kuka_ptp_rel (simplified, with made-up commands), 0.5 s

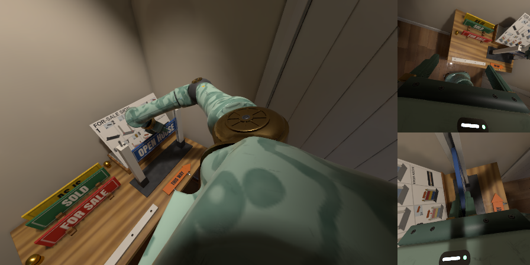R joints 77 61 -96 86 93 -116 -7, 440 -528 248, -14 -59 -79, -97 23 0, 9. L joints 87 62 -48 129 -124 112 17, 412 220 544, 43 -31 -85, -25 -94 21, 110. Torso joints 396. Base. Head -70 43. Camera 76 -78 738, 25 -69 -68, -94 -34 0

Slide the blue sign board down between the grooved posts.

R: PTP_REL {A1 -10.00, A2 -7.51, A3 -0.49, A4 -12.89, A5 -10.14, A6 14.75, A7 -5.25}
R: GRIP(0.0)
